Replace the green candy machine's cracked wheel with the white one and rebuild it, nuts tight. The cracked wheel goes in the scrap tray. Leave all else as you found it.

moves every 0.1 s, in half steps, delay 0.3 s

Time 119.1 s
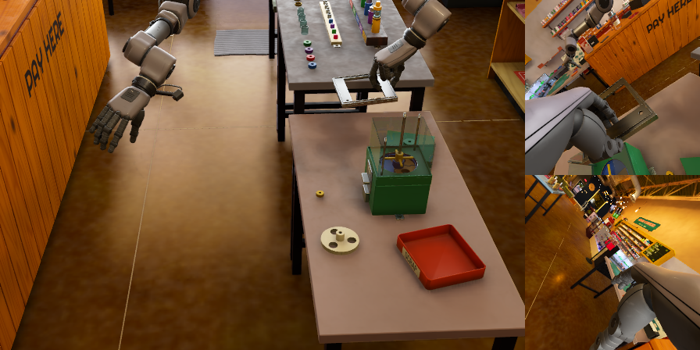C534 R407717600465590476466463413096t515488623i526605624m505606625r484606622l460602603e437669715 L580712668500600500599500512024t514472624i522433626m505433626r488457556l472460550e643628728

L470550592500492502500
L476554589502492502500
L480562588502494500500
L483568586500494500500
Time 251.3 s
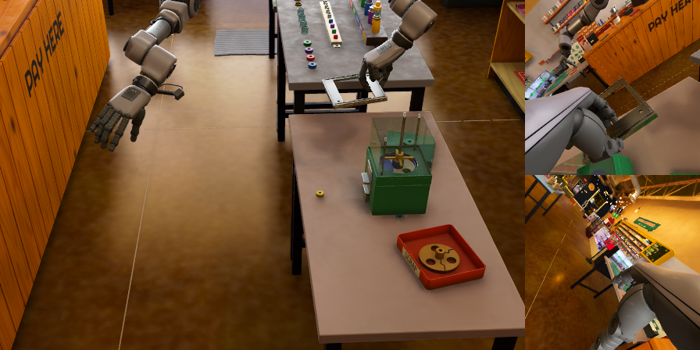C534 R408717601464590476466463413096t515488623i526605624m505606625r484606622l460602603e438669716 L577716674501600500599499514024t515472624i522433626m505433626r488457556l472460550e638639742

L562478414500506502500
L568488413500506502500
L570502416500506500500
L561526431500504500500t505468487i498520493m500519491
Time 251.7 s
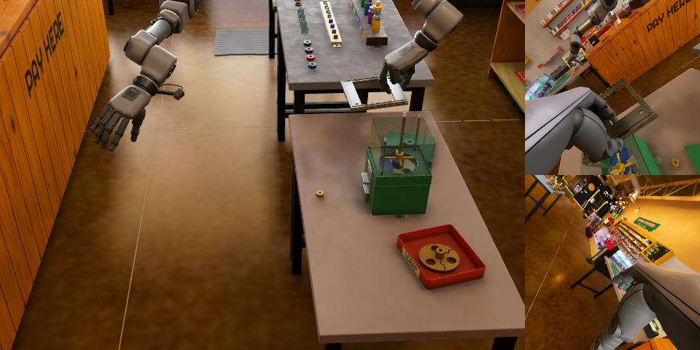C534 R408717601464590476466463413096t515488623i526605624m505606625r484606622l460602603e438669716 L588709654501600500600499509024t515472624i522433626m505432626r488457556l472460550e642631725

L549546447500504500500
L529550468
L510540487
L504524499
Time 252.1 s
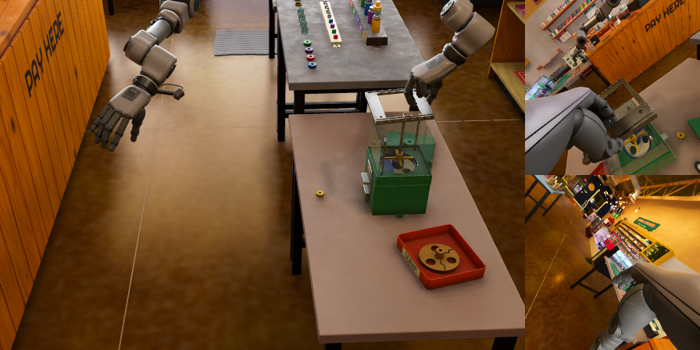C534 R408717601464590476466463413096t515488623i526605624m505606625r484606622l460602603e438669716 L603711638500600500600500506024t515472624i522433626m505433626r488457556l472460550e633643715

hold
hold
hold
hold
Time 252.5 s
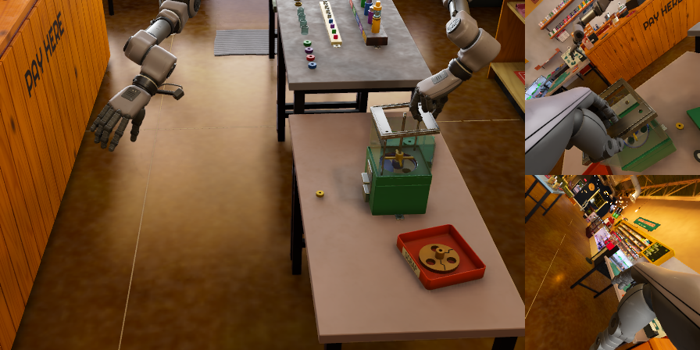C534 R408717601464590476466463413096t515488623i526605624m505606625r484606622l460602603e438669716 L605718635500600500600500505024t516472624i522433626m505433626r488457556l472460550e625652710

L502506500498504510500
L504514499500506516500
L502518498500502512500
L500520498501500506500
L500514500
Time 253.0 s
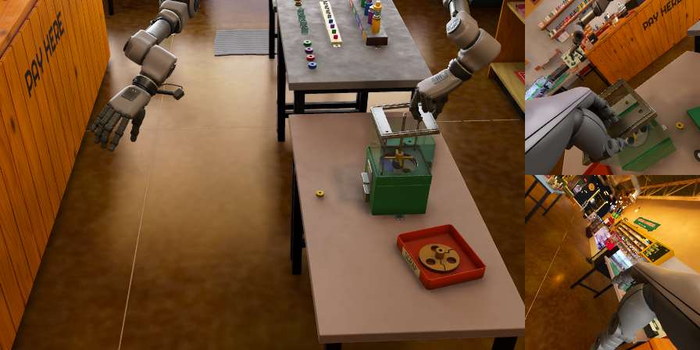C534 R408717601464590476466463413096t515488623i526605624m505606625r484606622l460602603e438669716 L605719635498600500600502504024t516472624i522433626m505433626r488457556l472460550e625652710

hold
hold
hold
hold
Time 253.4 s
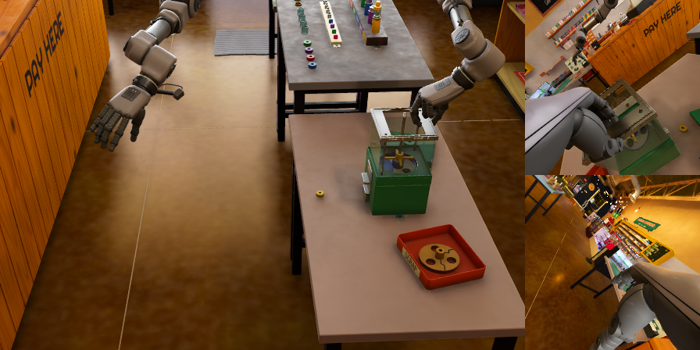C534 R408717601464590476466463413096t515488623i526605624m505606625r484606622l460602603e438669716 L605723635492600500600508502024t516472624i522433626m505433625r488457556l472460550e622654708

L502502500
L502508500498500502500
L502512500
L500512500
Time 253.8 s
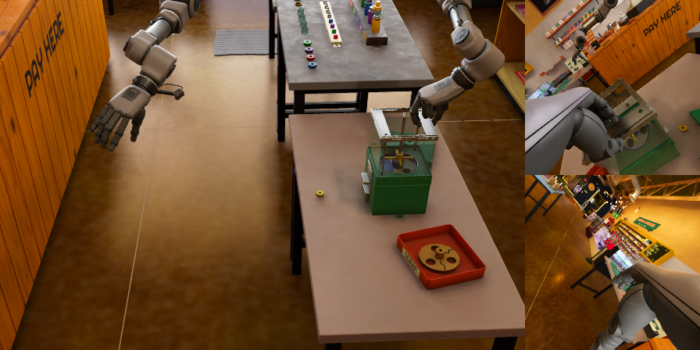C534 R408717601464590476466463413096t515488623i526605624m505606625r484606622l460602603e438669716 L605723635493600500600507502024t516472624i522433626m505433625r488457556l472460550e622654708

L500512498
L500512498
L500510500
L500506500
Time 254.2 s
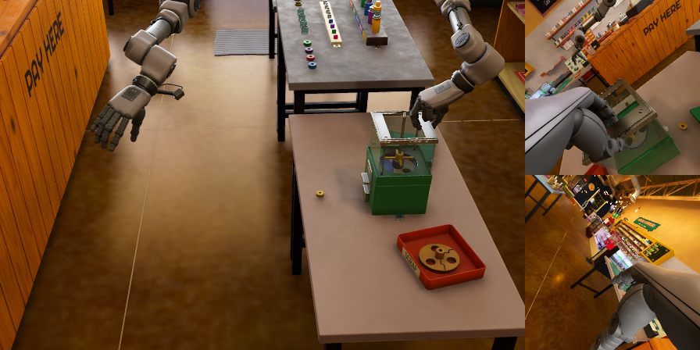C534 R408717601464590476466463413096t515488623i526605624m505606625r484606622l460602603e438669716 L606726635492600499600508502024t516472624i522433626m505433625r488457556l472460550e621655707

hold
hold
hold
hold
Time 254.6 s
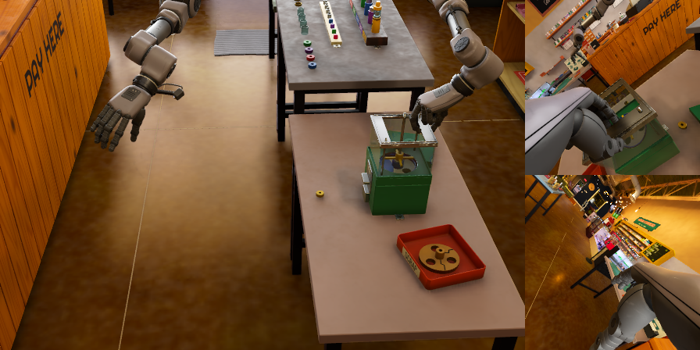C534 R408717601464590476466463413096t515488623i526605624m505606625r484606622l460602603e438669716 L606728635492600499600508502024t516472624i522433626m505433625r488457556l472460550e619656706

hold
Lt501483495i499511497m500510496
Lt500501500i500501500m500501500
Li500499500m500499500
hold
Lt500499500i500499500m500499500
Lt500500499i500499500m500499500
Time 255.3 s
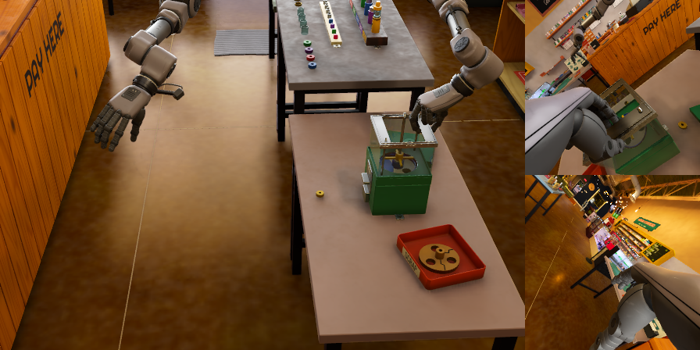C534 R408717601464590476466463413096t515488623i526605624m505606625r484606622l460602603e438669716 L606728635492600499600508502027t515474624i522432626m505432626r488457556l472460550e619656706

Lt500504500i500495500m500495500
Lt500509499i501493499m500493499r500502505l500501504
Lt500509500i501494499m500493499r500503506l501502506
Lt500505501m500497500r500502507l501502506
L500496500t500501501i500499500m500499500r500501505l500501504
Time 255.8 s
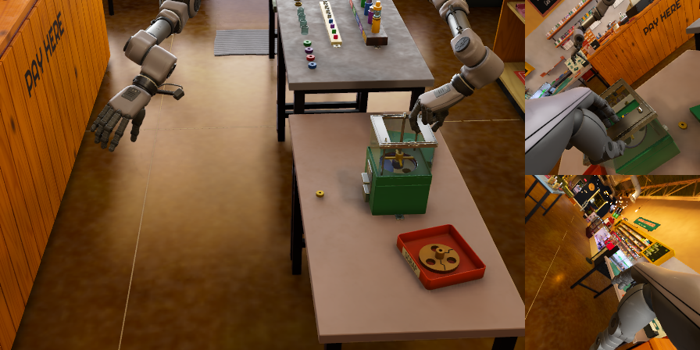C534 R408717601464590476466463413096t515488623i526605624m505606625r484606622l460602603e438669716 L606728634492600499600508502037t515479624i523426626m505426626r488458557l472460551e619656706

L500484500r500500504l500500503
L500466500t500496500i500501500m500502500l500500502
L496438499500492498500t500494500i500504500m500505500
L486420500500482498500i500504500m500505500
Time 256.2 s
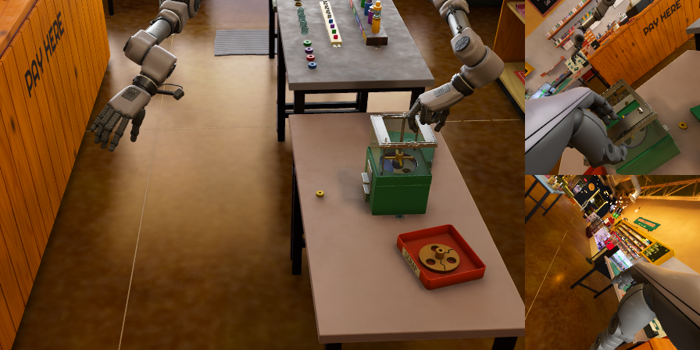C534 R408717601464590476466463413096t515488623i526605624m505606625r484606622l460602603e438669716 L606727634492600499600508502045t515483625i523423625m505423625r489460564l473462558e620656707

L463432502502472498500t500495500i500504500m500505500
L441454505502466498500i500504500
L430478505500462500500t500495499i500502500m500503499
L431498503500462500500t501485496i499507499m500507498r500500498l500500498
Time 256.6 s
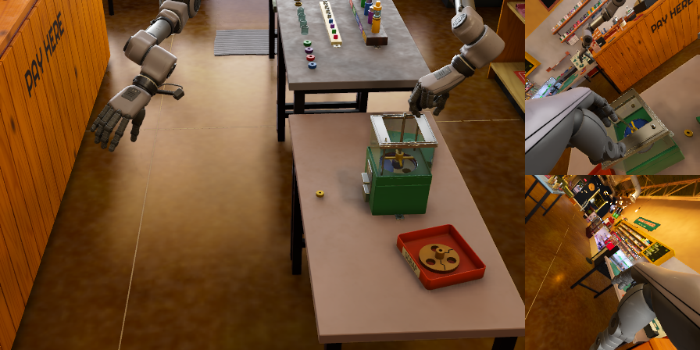C534 R408717601465590476466463413096t515488623i526605624m505606625r484606622l460602603e438669716 L604713634494600499599506512035t515478625i523427625m505428625r489460566l473462559e629648711

L435510502500462498500t499500500i500499500m500500501r500500501l500500501
L435518502500462498500t499505501i500500501m500498501r500500501l500500501
L439524503500462500500i500498501
L443526501500462500500
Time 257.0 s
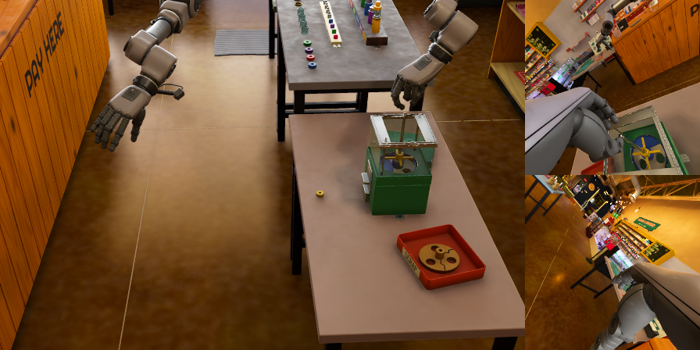C534 R408717601465590476466463413096t515488623i526605624m505606625r484606622l460602603e438669716 L589710635496600498592505539019t516468623i522432625m505434624r489460565l473462558e632646719

L443530501502460498500
L443534501503462496500
L443540501501464496500
L441546501500464498500
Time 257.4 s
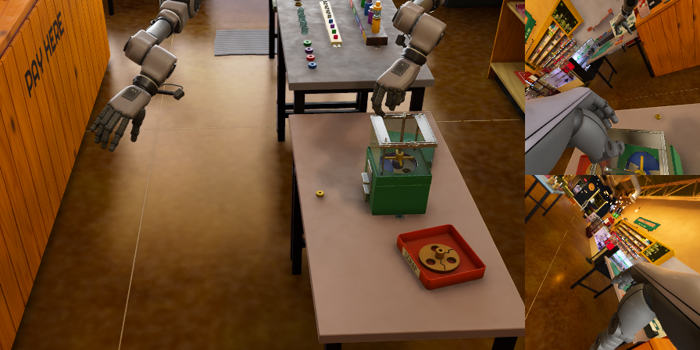C534 R408717601465590476466463413096t515488623i526605624m505606625r484606622l460602603e438669716 L576715636497600498577504564030t515475624i522430626m505431625r489460566l473462560e619661728

L437558502502464498500
L431566503503470496500
L427578503500482498500
L431586503
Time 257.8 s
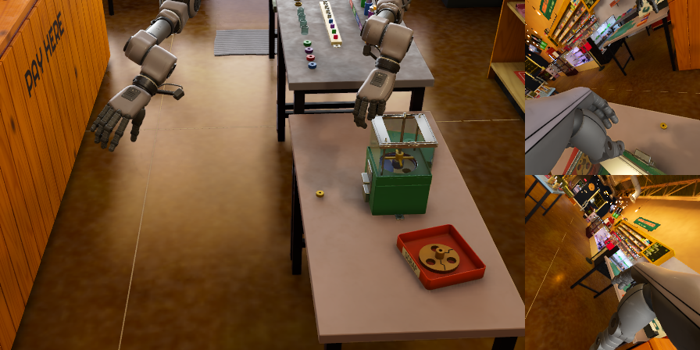C534 R408717601464590476466463413096t515488623i526605624m505606625r484606622l460602603e438669716 L563724636498600499556502583030t515475624i522430626m505431625r489460566l473462560e593676735

L439592503
L445596502
L451602503
L461604502
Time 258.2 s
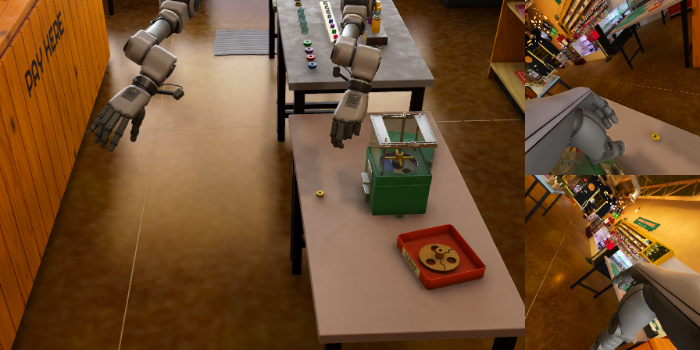C534 R408717601464590476466463413096t515488623i526605624m505606625r484606622l460602603e438669716 L548741637499600500546501589030t515475624i522430626m505431625r489460566l473462560e567681737

L474600500
L484592500
L492566501
L498542502
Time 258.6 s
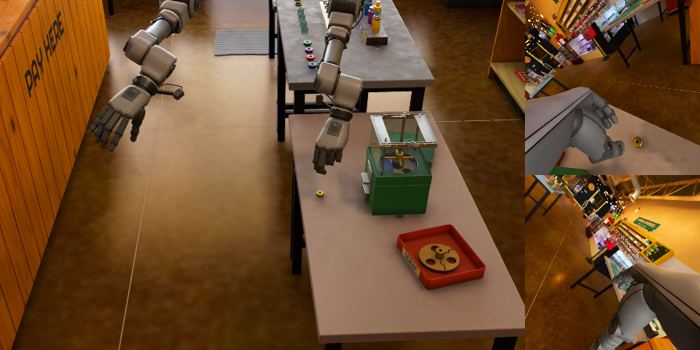C534 R408717601464590476466463413096t515488623i526605624m505606625r484606622l460602603e438669716 L538764637499600500546501589030t515475624i522430626m505431625r489460566l473462560e557681732

L502520502
L502506500
hold
hold
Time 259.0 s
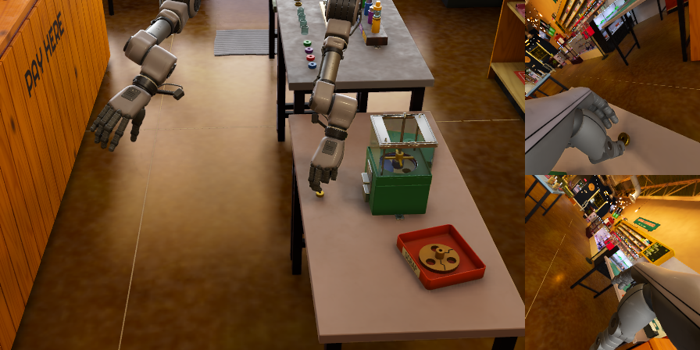C534 R408717601464590476466463413096t515488623i526605624m505606625r484606622l460602603e438669716 L536777637499600499546501589030t515475624i522430626m505431625r489460566l473462560e555680722

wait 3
L500510500
L500520500502500498500
L500526500
L500526500t500498500i500503500m500502500
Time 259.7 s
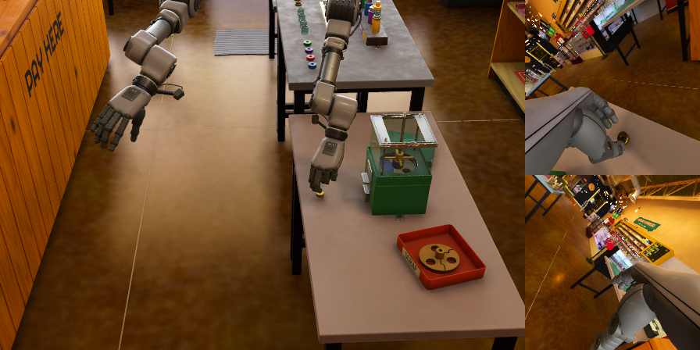C534 R408717601464590476466463413096t515488623i526605624m505606625r484606622l460602603e438669716 L537777637499600499546501589030t515475624i522430626m505431625r489460566l473462560e555680722

L500522500t500495500i499506500m500505500
L500516500t500495500i499506500m500505500
L500508500t500495500i499506500m500505500
Lt500496500i499507500m500505500
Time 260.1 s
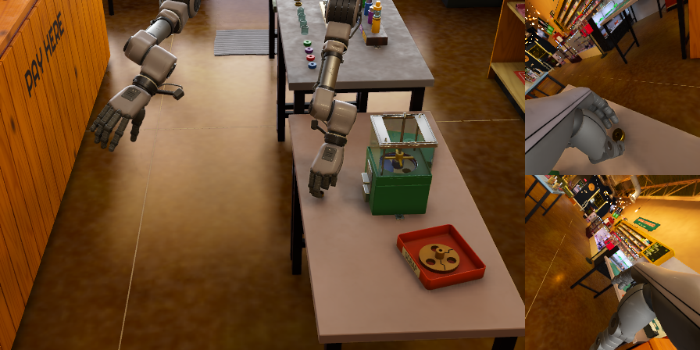C534 R408717601464590476466463413096t515488623i526605624m505606625r484606622l460602603e438669716 L537783637500600500546500589027t515474624i522432626m505432625r489460566l473462560e554679716

Lt500501500i500502500m500505500
Lt501494498i500503498m500502499r500500499l500500499
Lt502487496i500505498m500503498r500500497l500500497
Lt502482494i499508497m500505497
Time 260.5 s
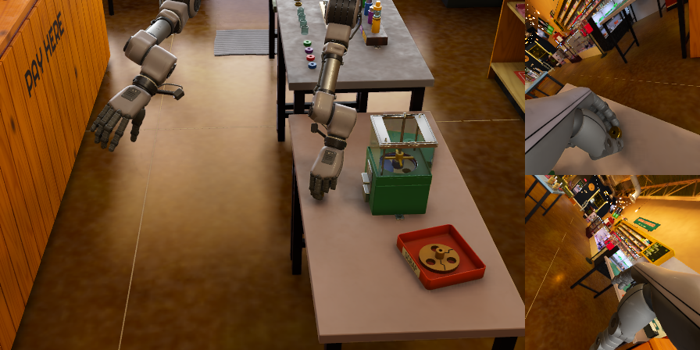C534 R408717601464590476466463413096t515488623i526605624m505606625r484606622l460602603e438669716 L537784637500600500546500589018t514471625i522438626m505437626r489460566l473462560e554679714

Lt502484495r500500497l500500498
Lt501485496i499509497m500507497r500500497l500500498
Lt501486496r500500497l500500498
Lr500500497l500500498
